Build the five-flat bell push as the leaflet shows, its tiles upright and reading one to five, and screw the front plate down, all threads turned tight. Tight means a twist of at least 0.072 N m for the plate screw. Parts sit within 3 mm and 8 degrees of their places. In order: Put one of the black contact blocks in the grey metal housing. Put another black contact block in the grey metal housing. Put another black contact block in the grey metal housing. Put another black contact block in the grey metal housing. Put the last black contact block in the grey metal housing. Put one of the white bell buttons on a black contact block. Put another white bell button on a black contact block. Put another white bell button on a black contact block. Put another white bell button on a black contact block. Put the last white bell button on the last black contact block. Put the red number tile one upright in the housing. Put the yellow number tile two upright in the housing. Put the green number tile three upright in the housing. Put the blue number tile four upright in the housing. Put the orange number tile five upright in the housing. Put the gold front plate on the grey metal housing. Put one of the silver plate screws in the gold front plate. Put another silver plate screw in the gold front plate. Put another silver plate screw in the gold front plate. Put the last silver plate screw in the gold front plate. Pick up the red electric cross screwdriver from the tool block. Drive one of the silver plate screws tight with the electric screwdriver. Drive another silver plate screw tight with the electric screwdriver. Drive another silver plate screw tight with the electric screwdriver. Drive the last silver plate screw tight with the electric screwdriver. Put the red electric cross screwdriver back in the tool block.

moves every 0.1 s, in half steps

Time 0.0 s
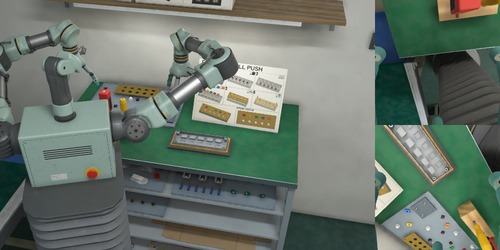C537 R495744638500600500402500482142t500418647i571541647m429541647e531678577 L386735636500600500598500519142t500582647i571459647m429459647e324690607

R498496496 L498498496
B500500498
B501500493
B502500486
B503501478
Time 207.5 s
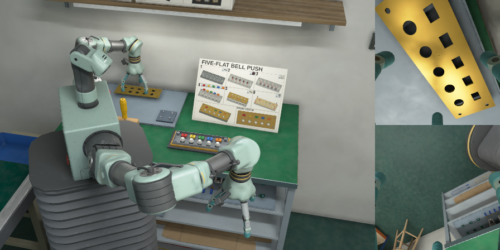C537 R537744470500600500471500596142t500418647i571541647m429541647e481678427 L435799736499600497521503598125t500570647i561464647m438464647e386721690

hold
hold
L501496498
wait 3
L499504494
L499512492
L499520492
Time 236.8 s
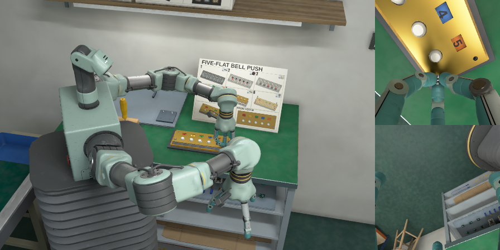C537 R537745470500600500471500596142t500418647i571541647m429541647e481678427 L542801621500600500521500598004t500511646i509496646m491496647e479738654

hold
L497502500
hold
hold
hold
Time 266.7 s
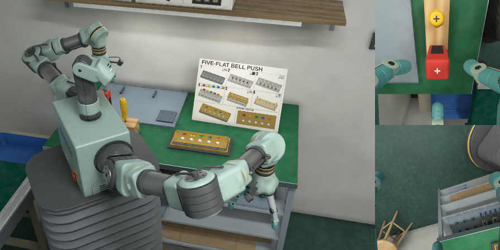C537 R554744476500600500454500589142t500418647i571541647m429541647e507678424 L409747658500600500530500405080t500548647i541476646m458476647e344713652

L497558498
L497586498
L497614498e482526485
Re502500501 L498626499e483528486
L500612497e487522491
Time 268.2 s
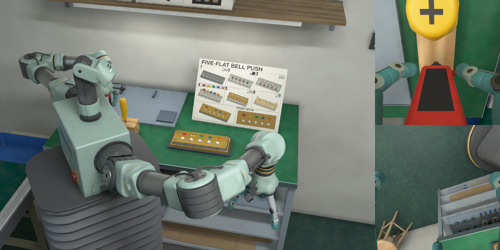C537 R554744476500600500454500589142t500418647i571541647m429541647e507678424 L409779658500600500530500405058t500536647i533481646m468481647e340720648

Lt500494500i496503500m505503500
Lt500494500i496502500m505503500
Lt500494500i496502500m505503500
Lt500494500i496502500m505503500
Lt500500499i501500500m505503500
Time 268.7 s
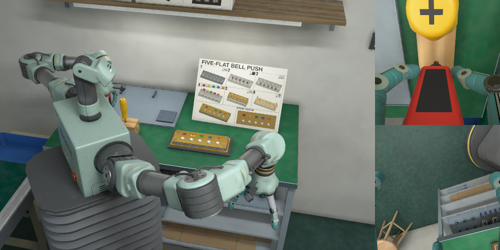C537 R554744476500600500454500589142t500418647i571541647m429541647e507678424 L409779658500600500530500405046t500529647i530482647m474485647e340720648

Lt500498499i499501499m501501499
Lt500485495i483511494m516509493
Lt500473488i468519484m529516483
Lt500466482i460524474m537521473
L498494499
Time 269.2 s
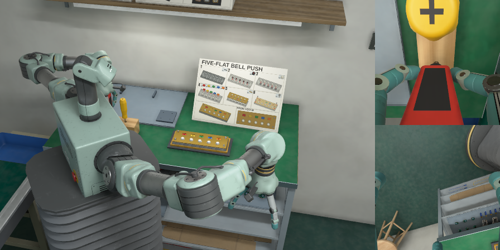C537 R554744476500600500454500589142t500418647i571541647m429541647e507678424 L409779658500600500530500405040t500526646i528483646m478487645e340720648

L498488499m535521474
L498474499m535520475
L498462499i462525474
L498444499
L498428499
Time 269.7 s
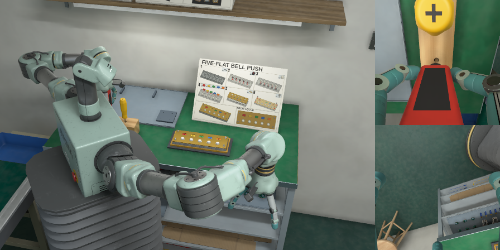C537 R554744476500600500454500589142t500418647i571541647m429541647e507678424 L409773658500600500530500405040t500526646i528483646m478487645e339719648

L498416499e510490510
L502414501e517490514
L514420515
L529430535
L552452561
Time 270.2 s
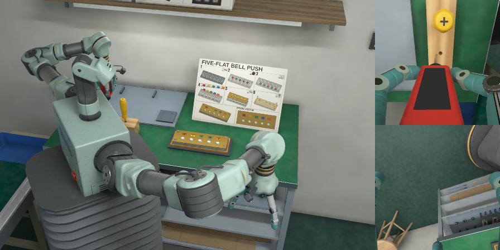C537 R554744476500600500454500589142t500418647i571541647m429541647e508678424 L412757662500600500530500405040t500526646i528483646m478487645e343716651

L574472582
L600488580
L617496563
L630498528
L636496495
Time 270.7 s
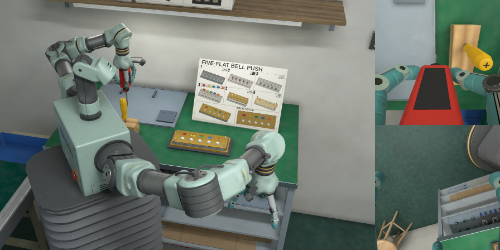C537 R554744477500600500454500589142t500418647i571541647m429541647e508678424 L433756675500600499530499405040t500526646i528483646m478487645e364716664

L635494468i462526474
Re502500501 L633494450e639510539
L631494438e639506529
L628494433
L626496429
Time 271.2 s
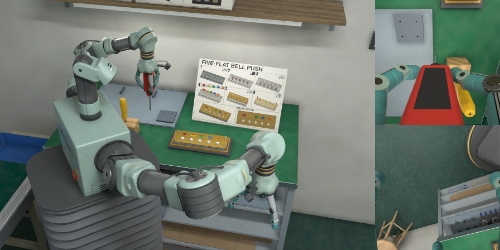C537 R554744476500600500454500589142t500418647i571541647m429541647e507678424 L461756664499600500530500405040t500526646i528483646m479487645e392719672

L624496428
Re502498504 L625496427e641494494
L621498429e637492486
L608512437
L588528447
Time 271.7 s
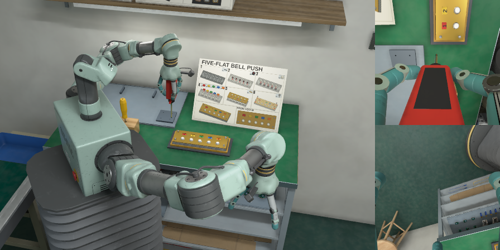C537 R555744476500600500454500589142t500418647i571541647m429541647e507678424 L485757651499600500531500405040t500526646i528483646m479487645e419718671

L557542464
L528546481
L507532493i462526473m534520476
L498516499
hold
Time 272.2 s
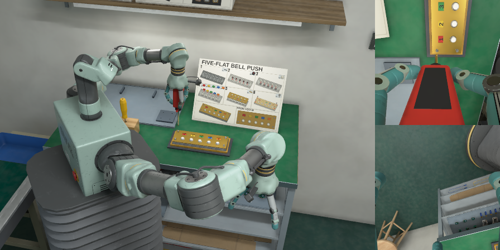C537 R554744476500600500454500589142t500418647i571541647m429541647e507678424 L491764647500600500530500405040t500526646i528483646m479487645e427723669

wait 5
L496496499t501468482m533520477
hold
L496496499
hold
hold
L496504499500500497500
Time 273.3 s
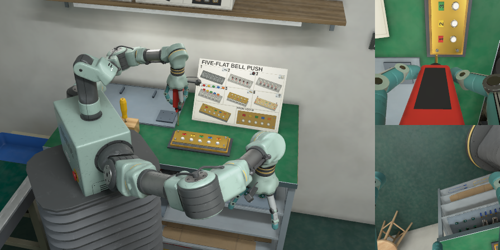C537 R555744476500600500454500589142t500418647i571541647m429541647e507678424 L491765647500600500530500405040t500526646i528483646m479487645e426723670

L492518497501500496500t501468482i461527472m533519478
L491528496499502494500
L492532497501502496500
L494528498
L497520500
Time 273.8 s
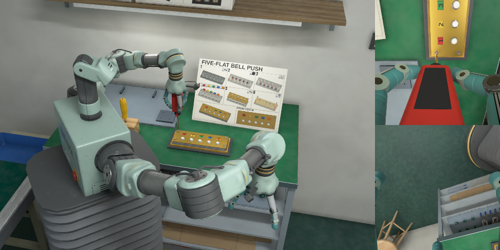C537 R554744476500600500454500589142t500418647i571541647m429541647e507678424 L490771647502600500530499405040t500526646i528483646m479487645e424727670

L498514499
L498512499500502500500
L498512499
hold
L497508500t501468482m532519479
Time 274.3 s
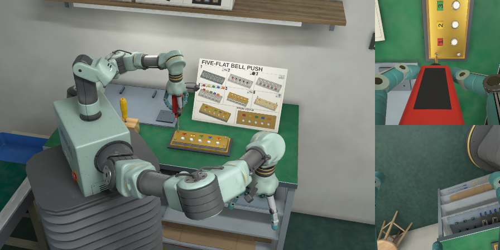C537 R554744476500600500454500589142t500418647i571541647m429541647e507678424 L490772647503600500529500404040t500526646i528483646m479487645e424728670

hold
L496508502499502502500
hold
L494506501500502500500
hold
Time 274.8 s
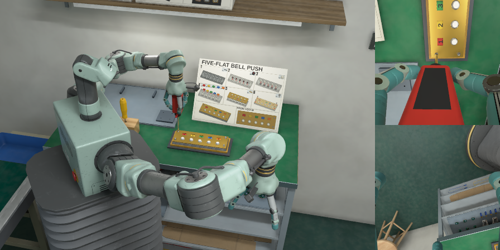C537 R555744476500600500454500589142t500418647i571541647m429541647e507678424 L490772647503600500528499404040t500526646i528483646m479487645e424728670

L496506499500502500500
hold
Lt501468482m531519480
hold
L497508500
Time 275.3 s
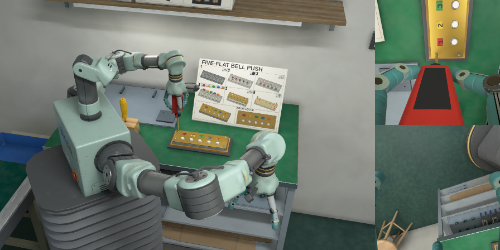C537 R555744476500600500454500589142t500418647i571541647m429541647e507678424 L490772647503600500528499404040t500526646i528483646m479487645e424728670

L497508500500502500500
hold
L496506499
L494506501499502502500
hold
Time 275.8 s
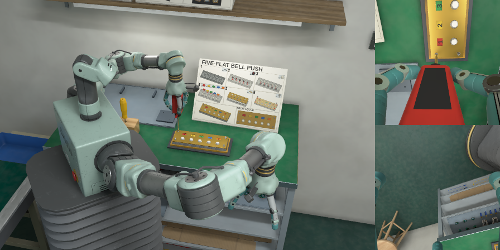C537 R554744476500600500454500589142t500418647i571541647m429541647e507678424 L490772647503600500527499404040t500526646i528483646m479487645e424728670

L497506500t501468482i461527471m530519481
L497506500
Lt501468482
Lt501469483
Lt501469483
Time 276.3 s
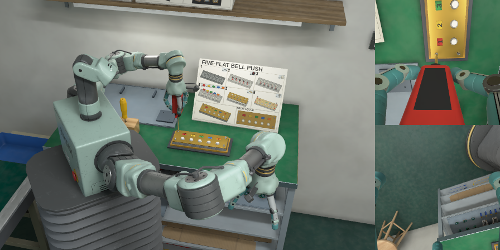C537 R554744476500600500454500589142t500418647i571541647m429541647e507678424 L490772647503600500526499404040t500526646i528483646m478487645e424728670

Lt501468482
Lt501468482m530518481
Lt501469482
Lt501469482
Lt501468482
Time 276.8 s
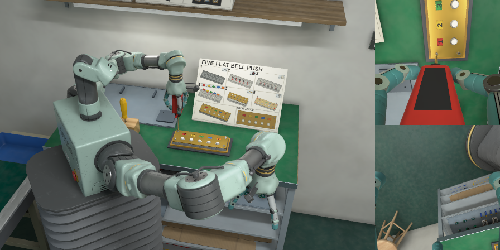C537 R555744476500600500454500589142t500418647i571541647m429541647e507678424 L490772647503600500526499404040t500526646i528483646m478487645e424728670

L496504499500502500500t501468482
Lt501468482
Lt501468483m530518482
Lt501468483
L497504500500502500500t501468483
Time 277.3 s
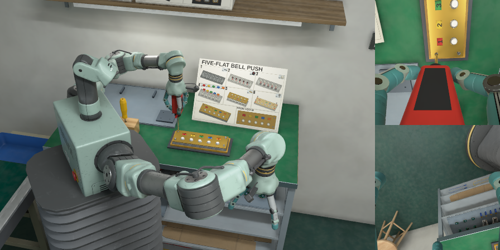C537 R554744476500600500454500589142t500418647i571541647m429541647e507678424 L490772647503600500526499403040t500526646i528483646m478487645e423728670

Lt501468482
Lt501468482
Lt501468482
L497504500500502500500t501468482m529517482
Lt501468482
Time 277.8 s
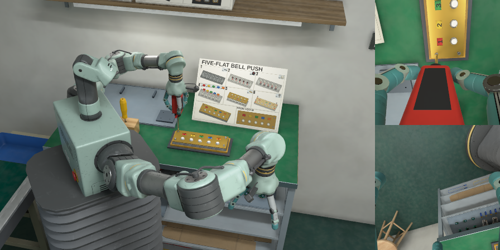C537 R554744476500600500454500589142t500418647i571541647m429541647e507678424 L490772647503600500525499403040t500526646i528483646m478487645e423728670

Lt501468482
Lt501468482
L497504500500502500500t501468482
Lt501468482i462528471
Lt501468482
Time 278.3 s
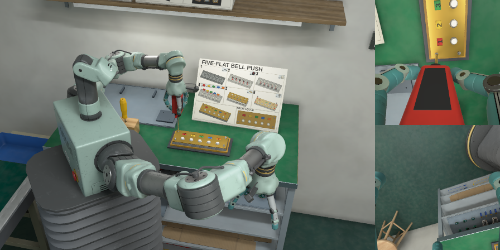C537 R554744476500600500454500589142t500418647i571541647m429541647e507678424 L490772647503600500524499403040t500526646i528483646m478487645e423728670

Lt501469483m529517483
L497504500500502500500t501469483
Lt501468482
Lt501468482
Lt502469482
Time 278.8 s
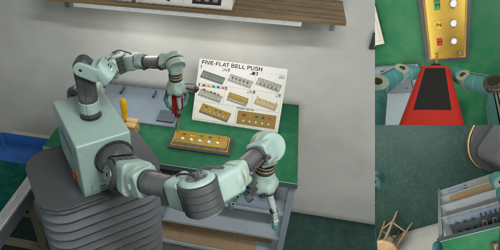C537 R554744476500600500454500589142t500418647i571541647m429541647e507678424 L490772647503600500523499403040t500526646i528483646m478487645e423728670

L497504500500502500500t502469483
Lt502469482
Lt502469482
Lt502469482m528517483
L497502500500502500500t502468482
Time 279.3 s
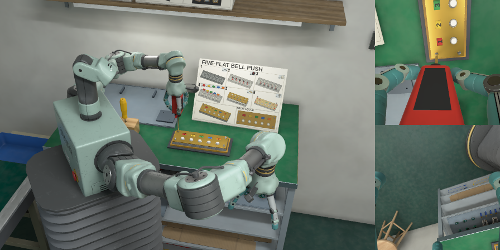C537 R554744476500600500454500589142t500418647i571541647m429541647e507678424 L490773647503600500522499402040t500526646i528483646m478487645e423728670

Lt502468483
L496504499t502469483m528516484
Lt502469483
L496504499500502500500t502468483
Lt502468482i463528472
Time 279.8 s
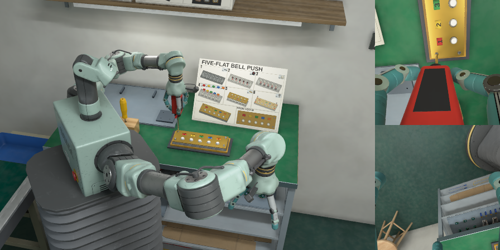C537 R554744476500600500454500589142t500418647i571541647m429541647e507678424 L490773647503600500522500402040t500526646i526482645m477488646e423728670

L497496500500500500500t502467482i463529471
Lt501468482i464531470m531513484
Lt501468482i467534470m533510483
Lt501468482i472537472m536505483
Lt501469482i477540473m538500484
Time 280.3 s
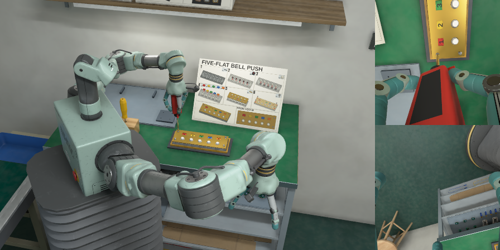C537 R555745476500600500454500589142t500418647i571541647m429541647e507678424 L490772647503600500524499403040t500524645i516475644m471496645e423728670

Lt501469482i478542473m538498484
L495500497500502500500t501469482i478543473m539497484
L497500498500492500500i479544473m539496484
L497498498500480500500i479545472m540496484
L497498498500470500500m540496483
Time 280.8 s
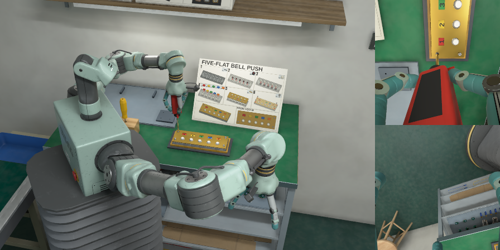C537 R555744476500600500454500589142t500418647i571541647m429541647e507678424 L490772647502600500532499405039t500524645i519475644m473493646e423728670

L497498498500464497500
L497498498500462497500t500470483i477544472m539498482
L498496499498462499500
L498496499498462499500
L500496500500466500500
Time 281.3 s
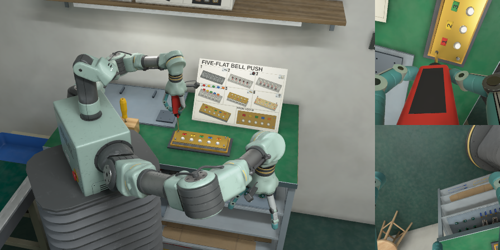C537 R554744476500600500454500589142t500418647i571541647m429541647e507678424 L489773647502600499558499418039t500523645i529481645m480485645e424730670

L500496500501476498500t500471484i468538472m534505483
hold
L503496502502496494500
Lm531508482
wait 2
L502496501t501472485i465535473m530508483
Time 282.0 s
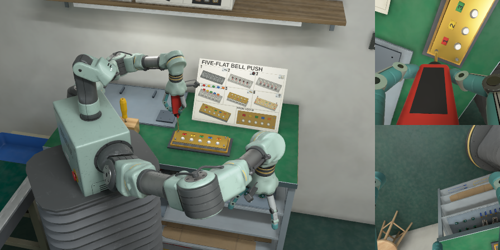C537 R554744476500600500454500589142t500418647i571541647m429541647e507678424 L489772647501600499564499423039t500523645i530483645m481484646e424730669

L497496500
hold
L494496501
L496494499
L494492501t501471484i463532472m528509483
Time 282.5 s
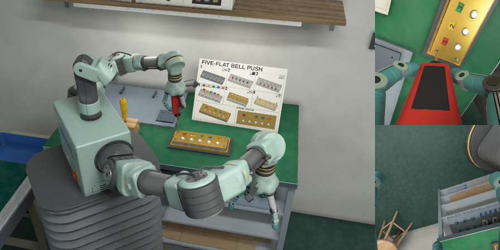C537 R555744476500600500454500589142t500418647i571541647m429541647e507678424 L489772647502600500564498423039t500524645i532485646m483485646e423730670

L497488500
L497482500t501471484m527509484
L497480500
Lt501471484i462531472m526509484
Lt501471484
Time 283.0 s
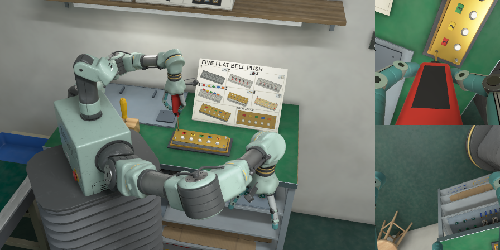C537 R555744476500600500454500589142t500418647i571541647m429541647e507678424 L489771647503600500564498423039t500524645i532485646m483485645e423730670

Lt501471484i462530473m526510485
Lt502471484m525510485
Lt502471484
Lt502471484
L496496499t502471484i461529472
L496498499t502471484m525511485
L497502500t502471484i461529473
L498504499t502471484
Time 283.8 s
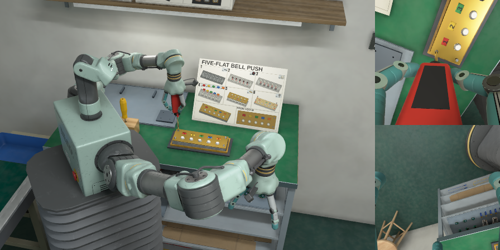C537 R554744476500600500454500589142t500418647i571541647m429541647e507678424 L489771647503600500564498423039t500525645i532485646m482486645e422730670

Lt502471484i461528473
L498502499500500500500t502471484m525511485
L498498499500490500500t502471484
L498498499500482500500t502471484m525512485
L498494499500474500500t502471484
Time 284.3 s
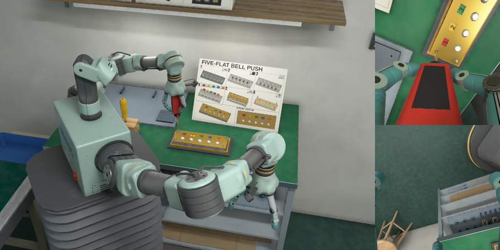C537 R555744476500600500454500589142t500418647i571541647m429541647e507678424 L489772647503600499569498427039t500524645i532484646m482486645e422731670

L498494499500472500500t502471484
Lt502471484i460527473
Lt502471484m524513485
L498496499503496500500t502471485
Lt502471484
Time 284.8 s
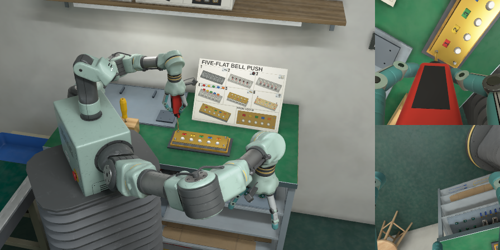C537 R555744476500600500454500589142t500418647i571541647m429541647e507678424 L489772647503600500576498435039t500525646i532484646m482486645e423731670

Lt502471484
L497496500t502471484m525513484
L497494500t502471484
L497492500t502471484i460526473m525514484
L497488500t502471484
L497484500t502471484
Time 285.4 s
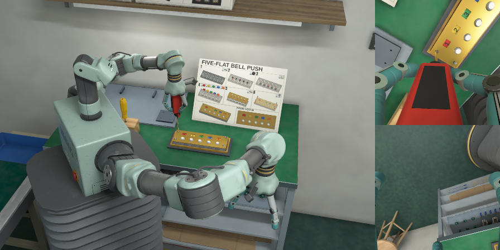C537 R555744476500600500454500589142t500418647i571541647m429541647e507678424 L489772647503600501576498435039t500524645i531484646m482486645e423731670

L496484499t502470484
Lt502470484
Lt502471484
Lt502471484m525515484
L498496499t502470484
Lt502470484i459526473
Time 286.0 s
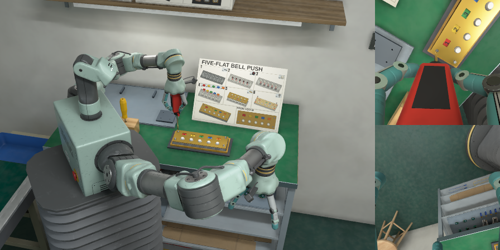C537 R555744476500600500454500589142t500418647i571541647m429541647e507678424 L489770647503600501576498435039t500524646i531484646m482487646e423730670

Lt502471484
Lt502470484
L504482498t502470484
L515464496t502470484i460526473
L541456490500506500500t502470484
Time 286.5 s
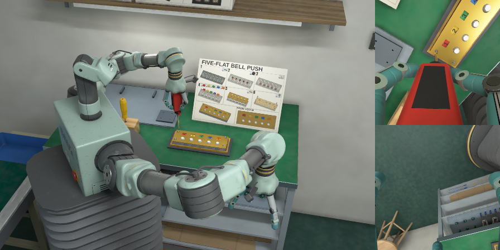C537 R554744476500600500454500589142t500418647i571541647m429541647e507678424 L490768647503600501576498435039t500524646i531484646m482487646e424729670

L575466484500516500500t502470484
L602480477500526500500t502470484i459525473
L619490474502530501500t502470484
L623492472502532501500t502470483i459526472m525515483
L624494470502532501500t502470483
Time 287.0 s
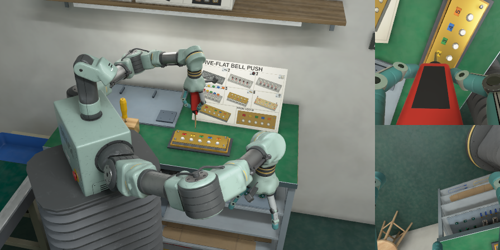C537 R555745476500600500454500589142t500418647i571541647m429541647e507678424 L512765642502600500563499423039t500524646i531483646m482487646e443723663

L623494472502534501500t502470484
L623494472503534500500t502470484
L616494474503532500500t502470484i459526472
L605494476501532498500t502470484
L585494479501532498500t502470484
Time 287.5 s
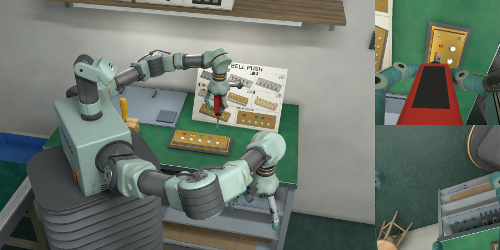C537 R555745476500600500454500589142t500418647i571541647m429541647e507678424 L536765637500600500544500410039t500524646i531483646m481487646e465718648

L566494486501534498500t502470483m525516483
L543494491501526498500t502470483
L522496496501516498500t502470483i458526471
L506494499t502470484
Lt502470483
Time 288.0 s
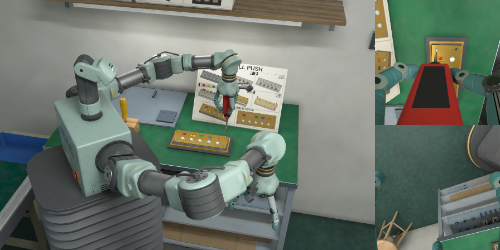C537 R555745476500600500454500589142t500418647i571541647m429541647e507678424 L544765635501600501531501405038t500525646i530483646m481488646e473715640

Lt502470483m526515483
Lt502470483
L496500499t502470483
L494514498t502470483
L494528498t502470483
L494534498500502500500t502470483
